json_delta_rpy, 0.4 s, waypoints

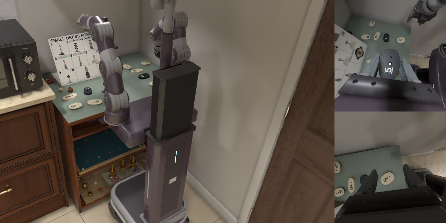R 344 -320 976, -1 -41 -91, -100 0 1, 72. L 475 -5 1102, 1 -67 -74, -100 -1 0, 55. Base. Camera -1082 803 1884, 63 -52 -58, -59 -80 7

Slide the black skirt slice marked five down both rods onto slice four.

{"right": {"position": {"x": 0.3, "y": 0.0, "z": -0.1}}, "left": {"position": {"x": 1.5, "y": 0.7, "z": -128.7}, "grip": 0.48}, "base": {"forward": -0.2, "left": 0.0, "turn_left": 0.0}}
